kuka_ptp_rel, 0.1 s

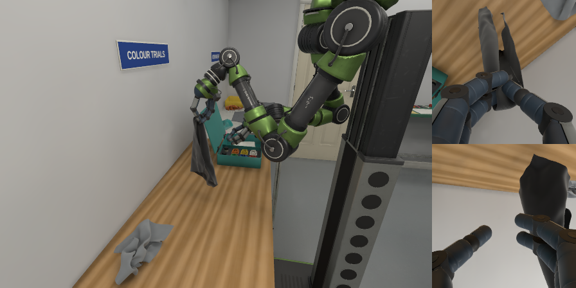R joints -30 -34 134 -52 -60 -54, 421 -117 1103, 73 37 -57, -45 89 1, 27, tips 0 -23 145, 12 21 146, -12 21 146. L joints -29 19 127 -41 -109 -134, 518 63 1253, 23 -8 -97, 75 65 12, 0, tips 0 6 146, 12 -4 147, -12 -4 148. Torso joints 799. Base. Camera 290 879 1494, 19 -90 -38, -98 -20 0

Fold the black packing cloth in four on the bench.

R: GRIP(27.0)
